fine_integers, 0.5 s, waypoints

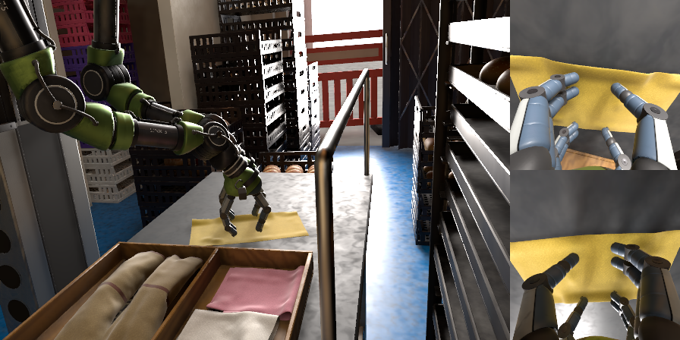R 388 120 31, -1 -1 -100, -92 -39 2, 46, tips 0 -32 146, 12 31 146, -12 31 146. L 349 218 30, -2 -1 -100, 92 38 -2, 46, tips 0 32 146, 12 -31 146, -12 -31 147. Base. Camera 719 -800 470, -29 91 -29, 96 28 -8
38828,12047,3080,26009,-17313,-99,4594,0,-3229,14577,1151,3069,14648,-1152,3081,14645,34883,21779,2965,-17365,-26052,277,4600,0,3209,14577,1152,-3098,14643,-1151,-3104,14696,0,0,0

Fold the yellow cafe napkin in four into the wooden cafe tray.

38824,12082,1522,26044,-17324,-96,4606,0,-3236,14573,1151,3078,14642,-1151,3091,14638,34894,21836,1509,-17375,-26056,258,4600,0,3237,14581,1152,-3076,14702,-1151,-3093,14703,1,7,-1
